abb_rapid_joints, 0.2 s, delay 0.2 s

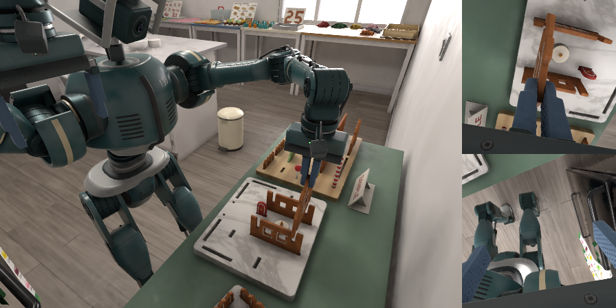R joints 157 56 -106 113 -39 112 -118, 270 -240 393, 0 0 -100, 0 -100 0, 110. L joints 103 20 -91 70 100 -98 -28, 542 95 205, 0 0 -100, -98 -18 0, 6. Torso joints 365. Base. Camera 700 -355 573, -54 64 -55, 77 64 -1
T_ROB_R: MoveAbsJ [156.9,55.6,-106.1,112.5,-39.2,111.9,-118.1], vmax, fine, tool0;
T_ROB_R: g_MoveTo 110.0;
T_ROB_L: MoveAbsJ [103.3,19.5,-90.6,70.1,100.5,-97.9,-28.3], vmax, fine, tool0;
T_ROB_L: g_MoveTo 6.4;
Set_torso [365.4];
Set_base [0.0,0.0,0.0];

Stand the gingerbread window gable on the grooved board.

T_ROB_L: MoveAbsJ [102.2,20.1,-90.8,71.2,99.8,-97.0,-27.9], vmax, fine, tool0;
T_ROB_L: g_MoveTo 0.3;
